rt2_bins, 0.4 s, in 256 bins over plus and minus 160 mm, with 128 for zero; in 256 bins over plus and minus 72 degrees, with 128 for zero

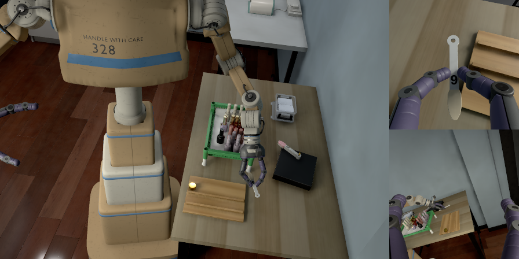R 427 -247 478, 23 97 -7, 87 -24 -43, 126, tips 0 -74 146, 0 74 147. L 323 438 76, 64 1 -77, 3 -100 1, 8, tips 0 12 146, 0 -12 146. Base. Camera 1113 33 1123, -71 15 -69, 14 99 7

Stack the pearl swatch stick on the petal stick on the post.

0 128 128 128 128 128 128 0 128 128 128 128 128 128 86 204 133 128 128 148 255 128 128 128 128 128 128 128 128 128
